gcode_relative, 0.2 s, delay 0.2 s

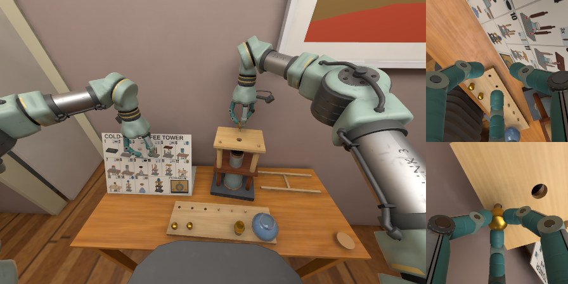R 624 -87 346, -1 0 -100, -51 86 1, 15, tips 0 -15 145, 14 8 145, -14 8 145. L 518 289 268, 0 0 -100, 100 2 0, 36, tips 0 26 147, 23 -13 147, -23 -13 147. Base. Camera 113 5 645, 78 3 -62, 4 -100 0

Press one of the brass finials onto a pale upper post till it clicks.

T1 G91 G1 X-0.9 Y0.2 Z-4.7 A0.0 B0.0 C0.0 S32.3
T2 G91 G1 X0.0 Y0.0 Z0.0 A0.0 B0.0 C0.0 S35.4
